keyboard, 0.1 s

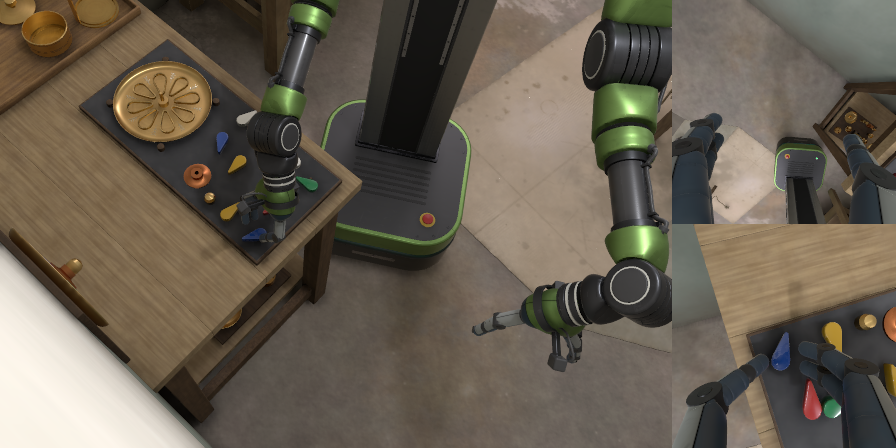R -77 1199 532, -34 93 -13, -58 -10 81, 32, tips 0 -25 146, 12 24 147, -12 24 146. L 367 973 251, -2 100 -8, -98 0 21, 126, tips 0 75 145, 12 -74 147, -12 -74 147. Base. Camera 1264, 6 91 41, 100 -7 0

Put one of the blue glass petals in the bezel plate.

-
